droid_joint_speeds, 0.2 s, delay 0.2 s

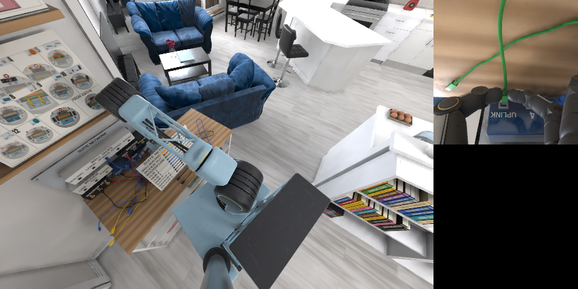R joints -19 67 -13 99 -55 -16 -31, 791 135 880, 38 13 -92, -26 97 4, 8, tips 0 -17 157, 30 118 163, 0 13 160, -30 126 155. Torso joints 760. Base. Camera -7 158 1898, 41 -35 -84, -65 -76 0

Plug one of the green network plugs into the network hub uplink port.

[-0.06, 0.04, -0.10, -0.02, 0.11, -0.15, -0.08, 1.00, 0.000, 0.000, 0.000, 0.000, 0.000, 0.000, 0.000, 0.000, 0.000, 0.000, 0.000, 0.000, 0.000, 0.000, 0.000, 0.00]
